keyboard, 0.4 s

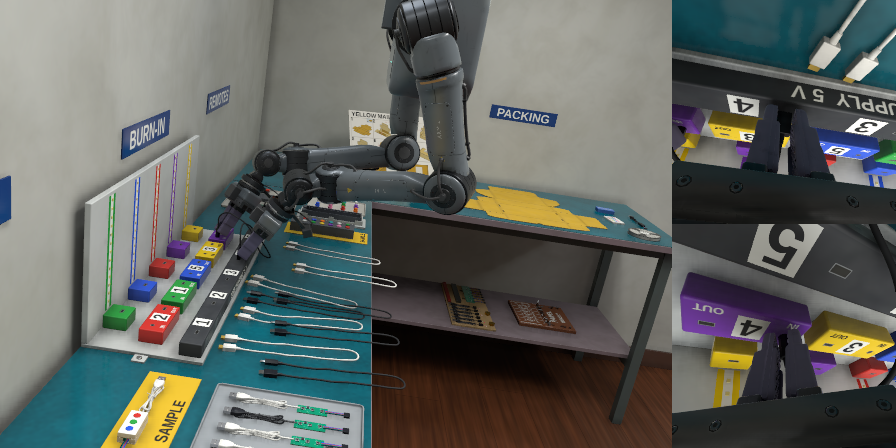R -220 555 1598, -43 86 -27, 53 0 -85, 10. L -141 555 1456, -51 86 3, -5 0 -100, 15. Base. Camera 605, 4 30 95, 99 -14 0

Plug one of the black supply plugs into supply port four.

R> a6 r13 s3 j2 x10 L> a6 r12 w1 j1 x14
